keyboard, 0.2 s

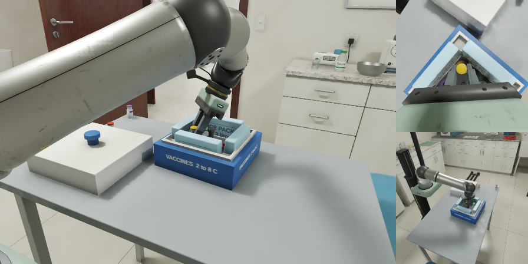R 1 302 674, -42 90 -13, -29 0 96, 23. Camera 1190, 1 40 91, 100 -3 0

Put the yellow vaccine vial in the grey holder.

> f4 x22
